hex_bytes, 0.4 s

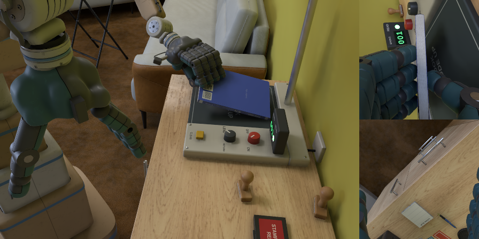R -170 392 386, 0 100 0, 78 0 62, 156, tips 0 -96 181, 43 93 184, 14 93 184, -14 93 184, -43 93 184. L 94 585 923, 62 35 -70, -23 93 27, 7, tips 0 21 180, 43 -13 182, 14 -13 182, -14 -13 182, -43 -12 182. Camera 681, 0 63 77, 100 0 0

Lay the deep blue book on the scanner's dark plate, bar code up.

80080080080080080000080080080080080080080080080080080080080080080082A7C283E6E87FC7FAEAB8008AF82F80079481D80079481D80079481D80079481D
